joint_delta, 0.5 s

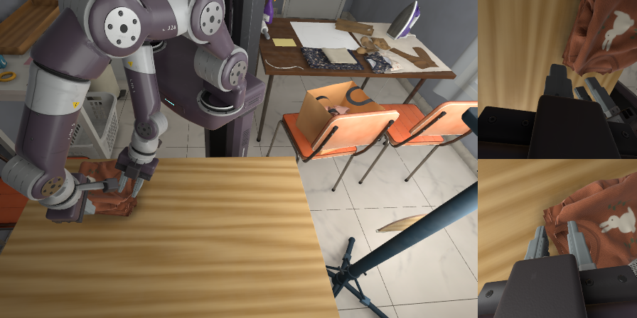R joints -60 28 61 64 -67 30 80, 366 140 894, 50 -4 -86, 55 -76 35, 29. L joints 5 30 39 74 18 45 -57, 474 174 958, -8 -23 -97, -62 -75 23, 0. Torso joints 782. Base. Camera 433 601 1528, -48 -41 -78, -72 69 8

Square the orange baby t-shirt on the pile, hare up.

R552419442646597433350520 L500500500500500500500501 B500500500
